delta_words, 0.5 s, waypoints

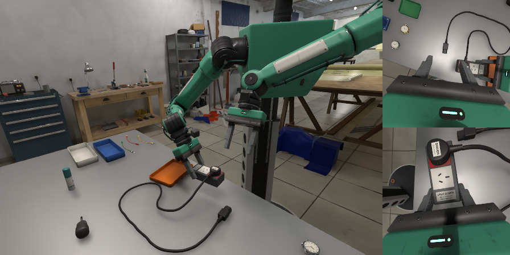R 8 416 646, 40 87 -30, -61 1 -79, 55. L 132 272 547, -31 87 -39, -79 -1 61, 63. Camera 481, -2 34 94, 100 5 0

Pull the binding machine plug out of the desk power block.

R right 54 up 41 near 73 tipaway 0 close 10 L left 1 down 6 near 2
